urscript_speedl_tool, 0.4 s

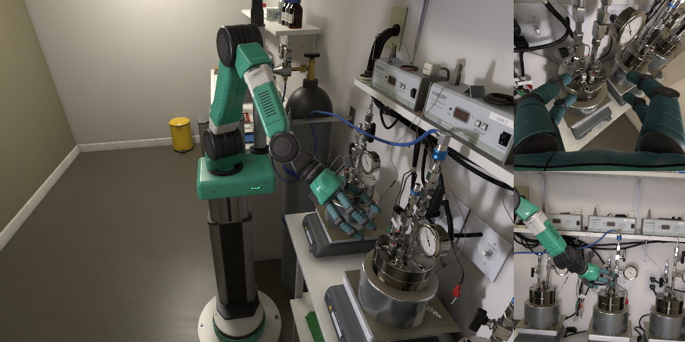R 237 457 535, 70 50 -51, -45 -25 -86, 79, tips 18 -48 146, 18 48 147, -18 47 147, -18 -46 146. Camera 792, -1 51 86, 100 3 0

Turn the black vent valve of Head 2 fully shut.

speedl(in_tool([0.017, -0.041, 0.091, -0.10, 0.10, 0.00]), a=5)
rq_move(102)
set_thumb([0.001, 0.004, 0.000])
set_index([0.000, -0.002, 0.000])
set_middle([0.000, -0.002, 0.000])
set_ring([0.000, 0.001, 0.000])
